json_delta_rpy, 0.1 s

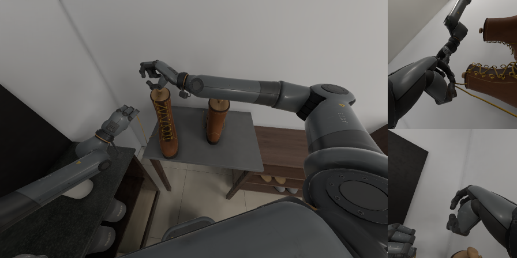R 628 37 371, 30 84 -45, 52 25 81, 3, tips 18 33 108, 25 60 109, 6 44 75, -13 40 67. L 604 115 248, 88 -44 -19, 15 63 -76, 0, tips 17 -40 108, 24 -50 109, 6 -45 65, -13 -42 58. Base. Camera 125 -20 629, 62 -17 -76, -27 -96 0

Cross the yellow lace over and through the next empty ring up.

{"right": {"position": {"x": -3.1, "y": -4.2, "z": -3.5}, "rotation": {"roll": -0.3, "pitch": -0.6, "yaw": -1.8}}, "left": {"position": {"x": -1.6, "y": 0.7, "z": -7.5}, "rotation": {"roll": -3.2, "pitch": 1.4, "yaw": 1.9}}}
